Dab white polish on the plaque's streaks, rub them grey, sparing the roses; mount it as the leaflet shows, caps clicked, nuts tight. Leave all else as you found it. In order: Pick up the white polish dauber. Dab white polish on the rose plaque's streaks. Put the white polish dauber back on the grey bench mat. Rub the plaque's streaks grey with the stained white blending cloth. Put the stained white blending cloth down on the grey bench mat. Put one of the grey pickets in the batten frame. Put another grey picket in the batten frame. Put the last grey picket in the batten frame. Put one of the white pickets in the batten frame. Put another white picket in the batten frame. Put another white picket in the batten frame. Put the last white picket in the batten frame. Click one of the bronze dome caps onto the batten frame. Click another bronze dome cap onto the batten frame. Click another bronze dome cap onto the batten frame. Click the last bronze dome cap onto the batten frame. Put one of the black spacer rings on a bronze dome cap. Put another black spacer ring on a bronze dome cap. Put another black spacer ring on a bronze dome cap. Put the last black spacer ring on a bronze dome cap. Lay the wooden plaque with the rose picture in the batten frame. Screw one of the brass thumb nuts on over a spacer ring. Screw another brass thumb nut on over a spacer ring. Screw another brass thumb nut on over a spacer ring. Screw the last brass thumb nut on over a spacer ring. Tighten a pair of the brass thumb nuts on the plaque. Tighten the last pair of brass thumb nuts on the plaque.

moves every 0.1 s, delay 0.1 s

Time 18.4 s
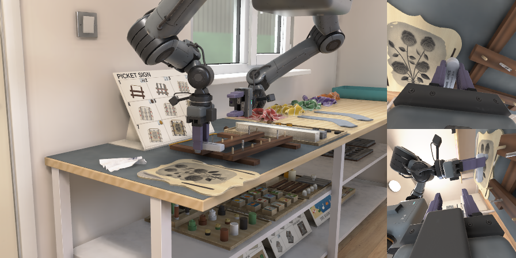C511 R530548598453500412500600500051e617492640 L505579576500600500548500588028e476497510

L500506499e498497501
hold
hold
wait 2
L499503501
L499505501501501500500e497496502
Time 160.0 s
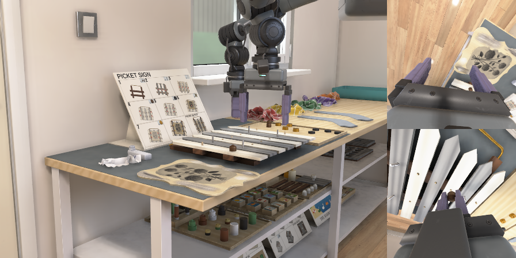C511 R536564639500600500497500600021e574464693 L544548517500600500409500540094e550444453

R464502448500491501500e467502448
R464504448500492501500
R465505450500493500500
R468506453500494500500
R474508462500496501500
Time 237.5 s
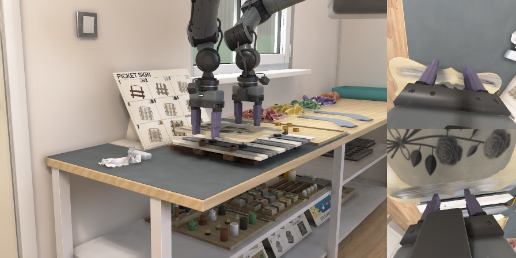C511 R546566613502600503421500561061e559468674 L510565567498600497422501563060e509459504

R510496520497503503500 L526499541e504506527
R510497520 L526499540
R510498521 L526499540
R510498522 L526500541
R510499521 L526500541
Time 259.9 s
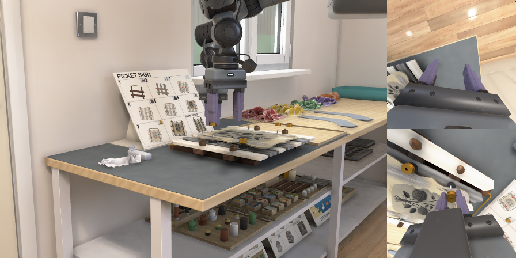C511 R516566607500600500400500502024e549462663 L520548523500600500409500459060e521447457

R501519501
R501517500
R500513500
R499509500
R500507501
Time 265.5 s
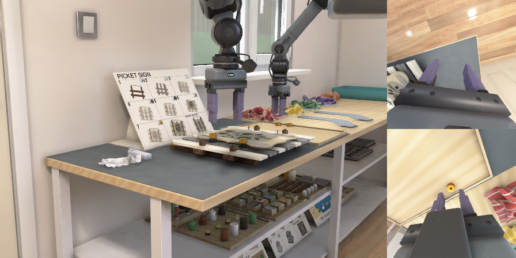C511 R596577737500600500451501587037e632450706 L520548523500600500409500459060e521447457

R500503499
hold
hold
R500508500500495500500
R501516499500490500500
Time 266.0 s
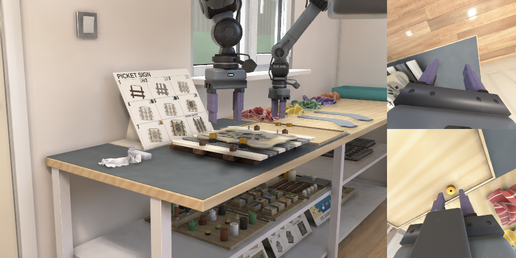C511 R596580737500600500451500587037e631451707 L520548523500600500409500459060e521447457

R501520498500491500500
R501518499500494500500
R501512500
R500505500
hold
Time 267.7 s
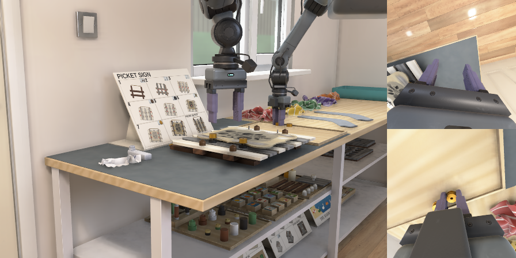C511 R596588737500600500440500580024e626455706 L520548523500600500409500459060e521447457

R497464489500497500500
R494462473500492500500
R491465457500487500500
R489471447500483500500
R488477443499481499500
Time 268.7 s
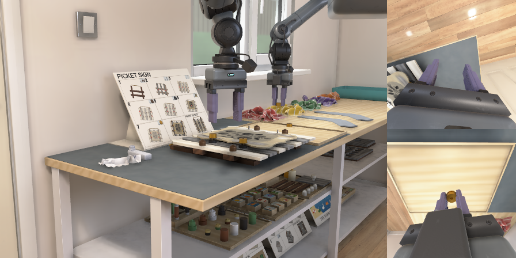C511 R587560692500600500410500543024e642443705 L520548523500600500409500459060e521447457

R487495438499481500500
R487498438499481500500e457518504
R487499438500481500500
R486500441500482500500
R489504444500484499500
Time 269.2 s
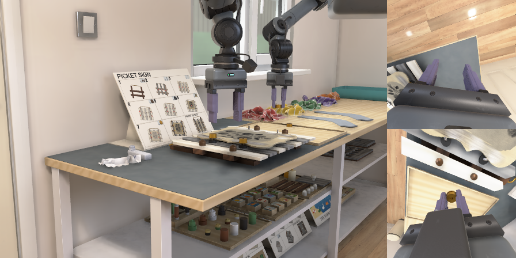C511 R579558658500600500400499508024e622452707 L520548523500600500409500459060e521447457

R491505453500489499500
R492506463499493500500e453516484
R495507474e468512487
R497508484500499500500
R499509492
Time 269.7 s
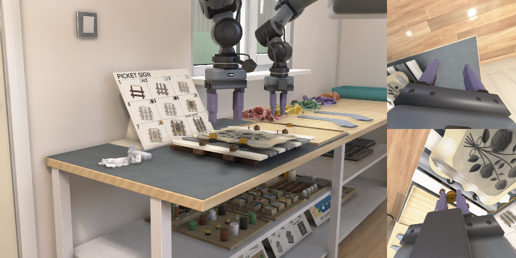C511 R575561635500600500401500489024e594463700 L520548523500600500409500459060e521447457

R499509498
R500506501
R500504501
hold
R500501499
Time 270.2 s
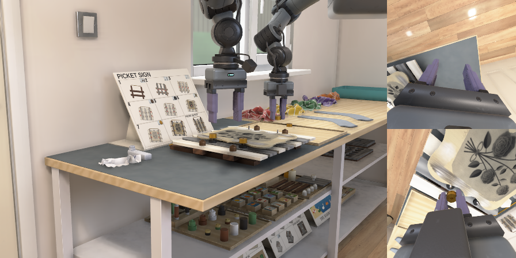C511 R574565633500600500401500489024e592466699 L520548523500600500409500459060e521447457

hold
hold
hold
R501505500
R501511500
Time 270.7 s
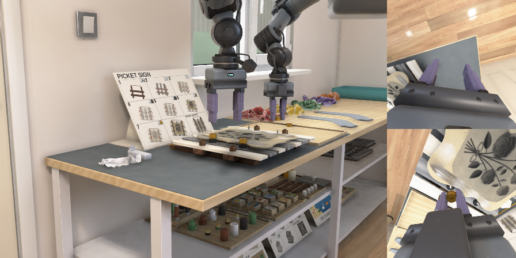C511 R574565633500600500401500489024e592466699 L520548523500600500409500459060e521447457

R501516499
R501518499
R501515499
R500511500
R500508500
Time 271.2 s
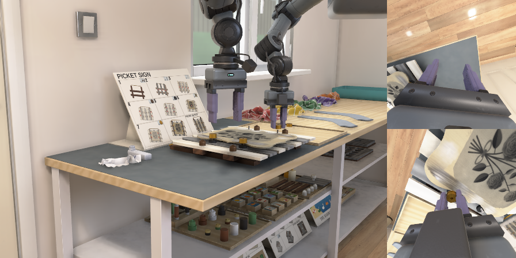C511 R575573632500600500401500489024e592470697 L520548523500600500409500459060e521447457

R500506500
R500504500
hold
hold
R500500500
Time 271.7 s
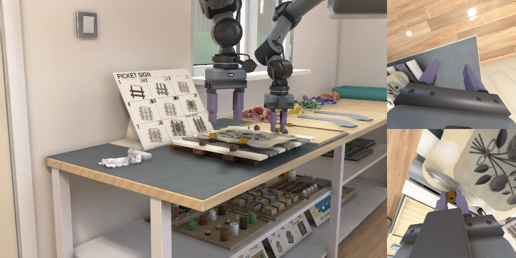C511 R575575632500600500401500488024e593471697 L520548523500600500409500459060e521447457

hold
hold
hold
R500500500500500500510
R500500500500500500509
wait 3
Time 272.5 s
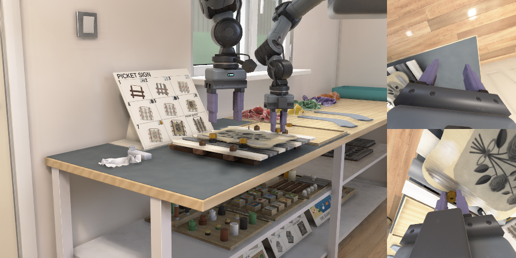C511 R575575632500600500401500489024e593471697 L520548523500600500409500459060e521447457

hold
hold
hold
R500493500
R500486501500500500504
R501482505
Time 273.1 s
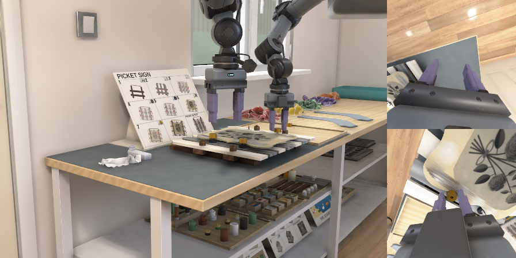C511 R575573632500600500401500489033e593471697 L520548523500600500409500459060e521447457

R504481510
R508484524500503500500
R513488538500506500500
R517492550500510500500
R519494557500513500500
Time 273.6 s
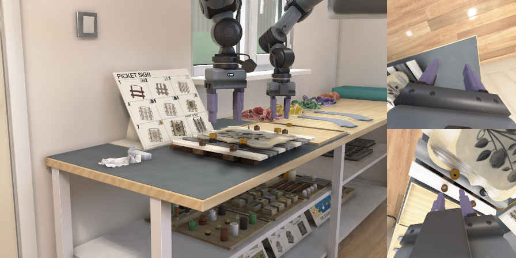C511 R579565645500600500400500495037e605462704 L520548523500600500409500459060e521447457

R520496561500515500500
R520498561500516500500
R519500561500516500500
R519501561500516500500
R520503561500516500500
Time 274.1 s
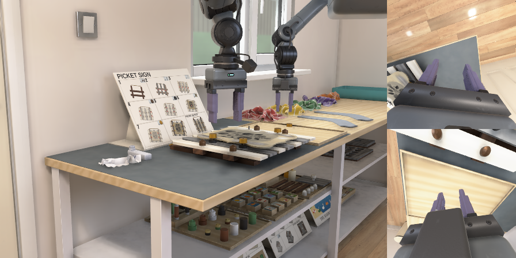C511 R590564679500600500403500524037e638446706 L520548523500600500409500459060e521447457

R520504561500516500500e525489494
R520506561500515500500e518494495
R520508560501515500500e509498498
R519511559501515500500
R518515556500514500500
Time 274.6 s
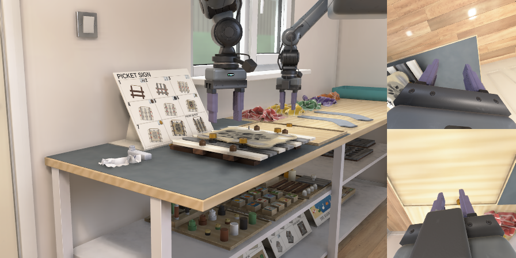C511 R601567712500600500414500552037e649441703 L520548523500600500409500459060e521447457

R515520545500509500500
R510524532501505500500
R505523516
R502518504
R500510500
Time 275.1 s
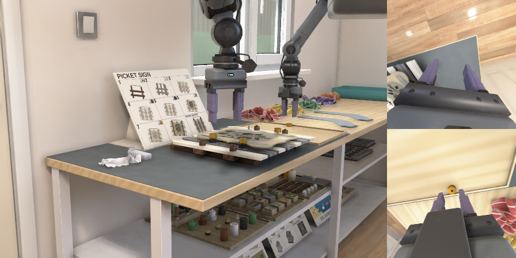C511 R607578731500600500422500562037e641446705 L520548523500600500409500459060e521447457

hold
hold
hold
R500508500
R500515501
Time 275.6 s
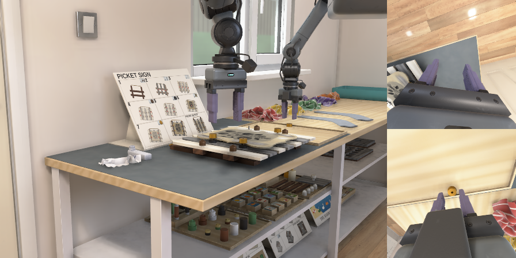C511 R607580731500600500422500562037e639447706 L520548523500600500409500459060e521447457

R500518500499500501500
R501517500
R501511501
R499505500
hold
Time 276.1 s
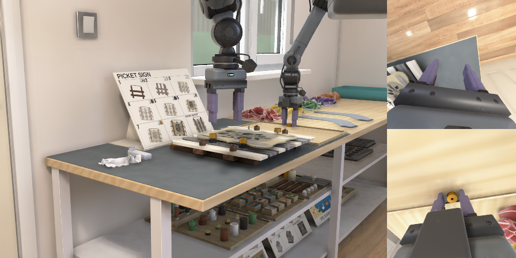C511 R607588731499600499422500562037e633452706 L520548523500600500409500459060e521447457

hold
R501500500500500500475
hold
hold
hold
hold
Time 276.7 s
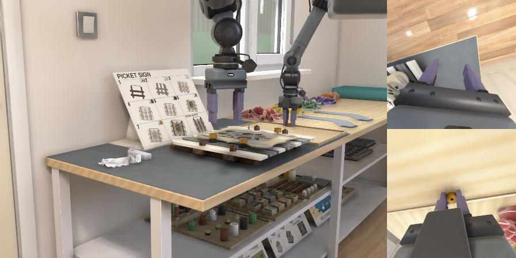C511 R607588731499600499422500562024e633452706 L520548523500600500409500459060e521447457

hold
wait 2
R500492500
R499482499
R496471496500499500500
R492463489500496500500
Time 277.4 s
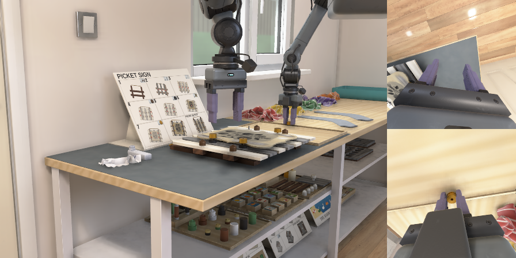C511 R607585731499600500422500562024e636449706 L520548523500600500409500459060e521447457

R483460475500491500500
R474463462500486499500
R467470453500483499500
R464477449499481500500
R464483447499481500500
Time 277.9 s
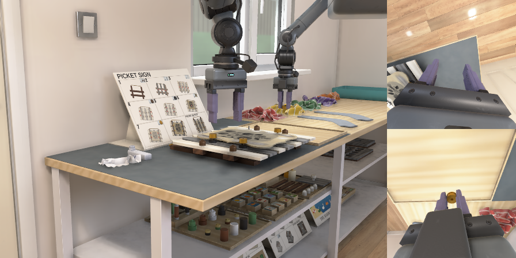C511 R596565715500600500411500546024e646441704 L520548523500600500409500459060e521447457

R464487446500481500500
R462490446500481500500
R462493446500481500500
R463495446500482500500e454517505
R463497445499482500500e447516502
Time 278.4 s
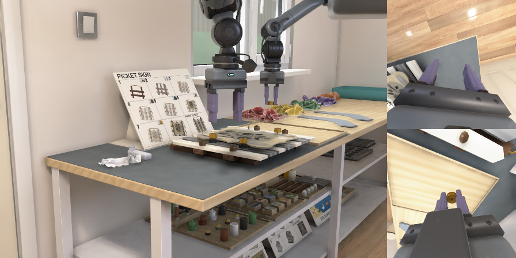C511 R576558686500600500401500510024e634447707 L520548523500600500409500459060e521447457

R463499447499482500500
R466502449500483499500
R471504456500487500500
R476506466500492500500
R484508476
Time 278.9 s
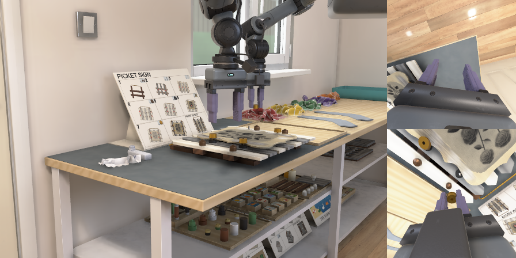C511 R557558657500600500402500479024e604456704 L520548523500600500409500459060e521447457

R489509484500499500500e479506493
R495509492
R498508499
R500507501
R500504500
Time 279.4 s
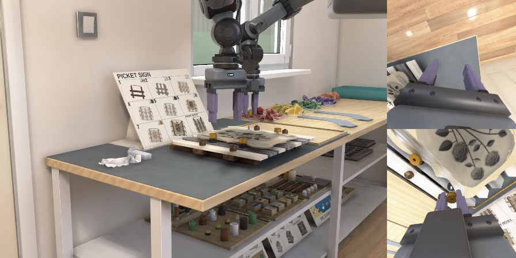C511 R552563650500600500403500476024e593460701 L520548523500600500409500459060e521447457

R500502500
R500501500
hold
hold
R501506500
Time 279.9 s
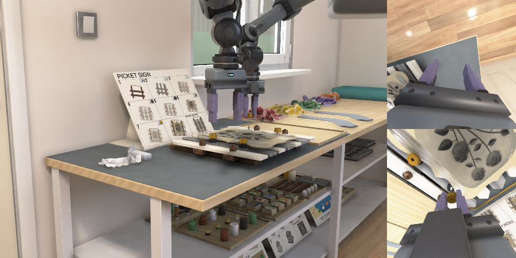C511 R552564650500600500403500476024e593461700 L520548523500600500409500459060e521447457

R501512501
R500516501
R500518502
R500517502
R500512501
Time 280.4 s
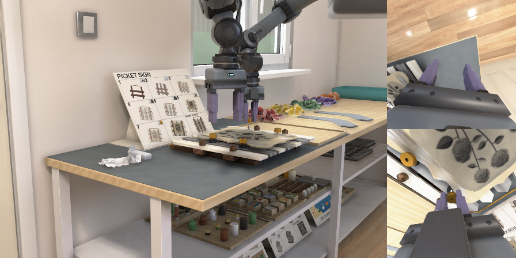C511 R552571650500600500403500476024e593464699 L520548523500600500409500459060e521447457

R500508500
R500507500
R500504500
hold
hold
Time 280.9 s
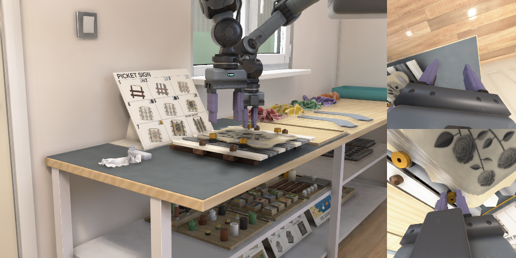C511 R552575650500600500403500476024e592466699 L520548523500600500409500459060e521447457

R500500500
hold
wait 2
R500500500500500500510
R500500500500500500509
hold
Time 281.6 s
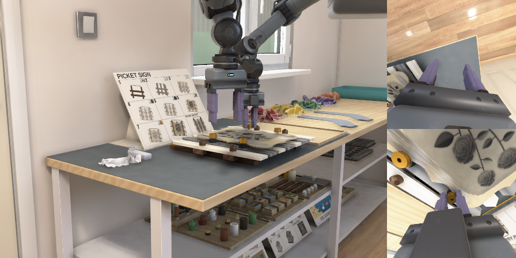C511 R552575650500600500403500476024e592466699 L520548523500600500409500459060e521447457

hold
hold
hold
hold
hold
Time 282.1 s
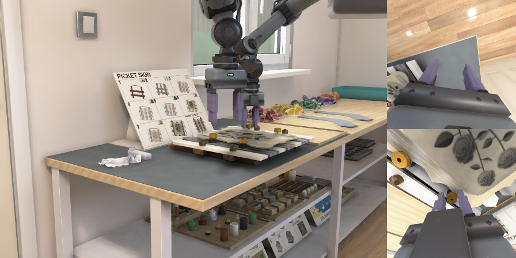C511 R552575650500600500403500476033e592466699 L520548523500600500409500459060e521447457

hold
hold
R500501500500486500500 L502501506500500500474
R500501501500470501500 L505501514500499500500
R499501501500457501500 L507502525500497500500
R500500501500449500500 L510503534500495500500
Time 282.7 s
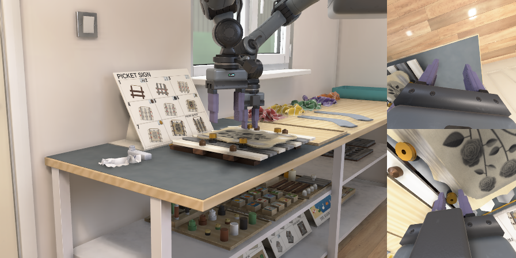C511 R552576650500600500411500455033e592466699 L521548526500600500409500459060e519447460

R500500501500445500500e493491500 L513504544500492500500
R500500501500444500500 L515505552500488500500
R499500501500444500500 L517506556500487500500e485512561
R500500501500445500500 L517508556500487500500e490510564
R500500500500445500500 L517509556500487500500e494502566
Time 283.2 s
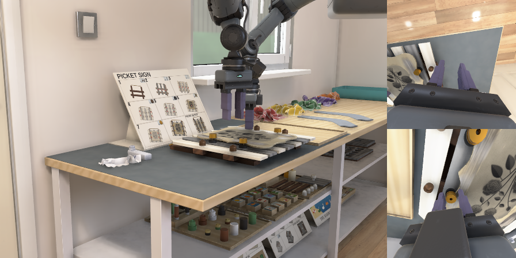C511 R552576651500600500493500400033e589462698 L528551551500600500418500443034e510453486

R500500500500444500500 L517511556500487500500e500505563
R500500500500444501500 L516515554500487500500e506514556
R500500501500444501500 L516519550501487500500e511519550
R501500501500444500500 L513522539501490500500
R500500500500446500500 L508524527500494500500
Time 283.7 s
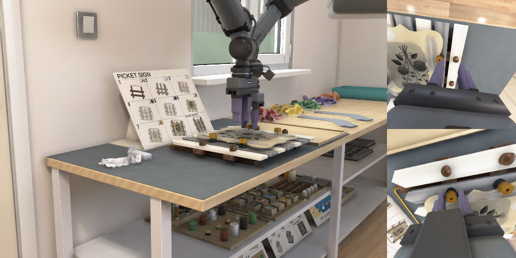C511 R552576651499600500584500445033e586459698 L537558581500600500434500425034e511459520

R499500499500454500500 L504522514e509520511
R500500500500464500500 L501517505e506516502
R499500500500480500500 L499510500
L500505500
hold
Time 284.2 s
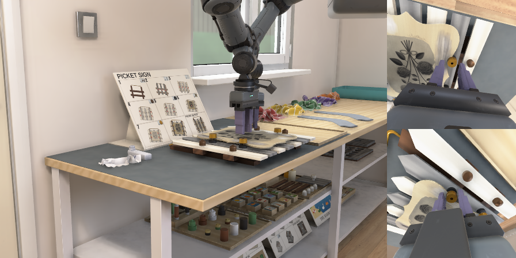C511 R552576651500600500599500517033e583456697 L540568589501600499439500421034e516468527

R500500500500500500500 L500501499
L499501499
hold
L500500500
hold
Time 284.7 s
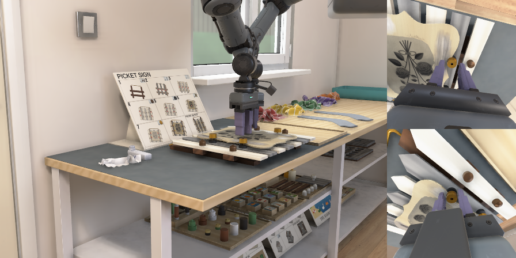C511 R552576651500600500598500518033e583456697 L539569589500600500438500421034e516469527

L500501500
R500499500 L500506500
R500498500500500500479 L499512499501500500478
L500514499
R500500500500503500500 L500513499500502501500
R500500500500515500500 L499508501500515501500
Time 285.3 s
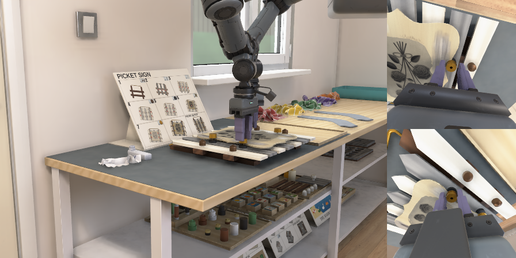C511 R552575651500600500598500517025e583455697 L539574588500600500438500421025e516471527

R500500500500529500500 L499504500500529500500
R500500500500544500500 L499504500500544500500e498486511
R500500500500554500500e505506501 L499504500500554500500e498481515
R500500500500557500500 L500504500500558501500e499481514
R500500500500558500500 L500504500500559501500e501481516
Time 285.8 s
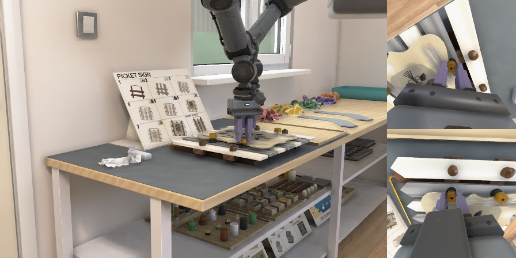C511 R552576651500600500584500446024e585458698 L539574588501600500401501483022e516465531

R500500500500559500500 L500504500500559500500e502480517
R500500500500559500500 L500504500500559500500e502490510
R500500500500558500500 L500504500500559501500e501500502
R501500500500558500500 L500504500500559501500e501501502
R500500500500558500500 L500504500500559500500e501500502
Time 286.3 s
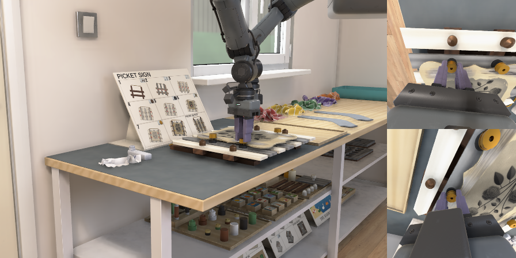C511 R552576651500600500489500401024e589462698 L539575588500600500441500581022e516458536

R500500500500559500500 L500504500500559500500e501501501
R500500500500559500500 L500504500501559500500e501503501
R500500500500558500500 L500504500501559500500e500504499
R500500500500558500500 L500504500500559500500e500505498
R500500500500559500500 L500504500500559500500e501502501
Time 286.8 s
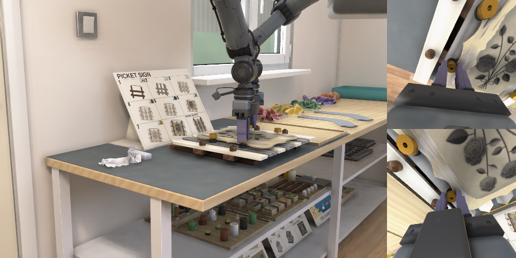C511 R552576651500600500406500466024e592465699 L539575588500600500547500588022e516457537

R500500500500558500500 L500504500500559500500e501501501
R500500500500558500500 L500504500500559500500e500503498
R500500500500559500500 L500504500501559500500e500502499
R500500500500559500500 L500504500501559500500e500501500
R500500500500558500500 L500504500500559500500e501500502
